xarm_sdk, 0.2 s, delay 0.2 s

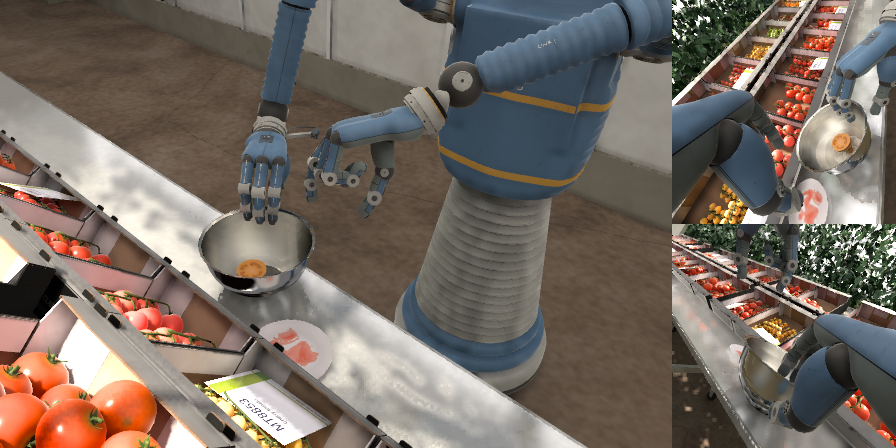R 775 -363 964, 51 29 -81, 70 41 59, 50, tips 26 37 198, 37 112 199, 7 113 199, -22 113 193. L 839 -131 1133, 37 -9 -93, -48 83 -27, 54, tips 26 -20 198, 27 -129 200, 11 -70 119, -18 -65 106. Camera 1615 334 1731, -69 -42 -59, -53 84 3
right.set_servo_cartesian([774.9, -363.4, 964.0, 143.8, 0.2, 120.0])
right.set_gripper_position(278)
right.move_thumb(26.0, 36.6, 198.3)
right.move_index(36.7, 112.4, 199.4)
right.move_middle(7.0, 113.0, 199.4)
right.move_ring(-22.0, 113.0, 193.3)
left.set_servo_cartesian([839.4, -130.7, 1133.5, -163.5, 15.1, -145.8])
left.set_gripper_position(298)
left.move_thumb(26.5, -20.0, 198.0)
left.move_index(26.5, -129.2, 200.0)
left.move_middle(10.9, -70.1, 119.4)
left.move_ring(-18.3, -64.7, 106.1)

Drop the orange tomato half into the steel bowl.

right.set_servo_cartesian([731.9, -387.5, 1052.1, 144.0, 0.0, 120.2])
right.set_gripper_position(279)
right.move_thumb(26.2, 36.7, 198.4)
right.move_index(37.1, 113.2, 200.1)
right.move_middle(7.0, 113.1, 199.4)
right.move_ring(-22.0, 113.1, 193.3)
left.set_servo_cartesian([839.4, -130.4, 1133.8, -163.5, 15.2, -145.7])
left.move_thumb(26.5, -20.1, 198.0)
left.move_index(26.6, -129.4, 200.0)
left.move_middle(10.9, -70.2, 118.9)
left.move_ring(-18.3, -64.9, 106.1)
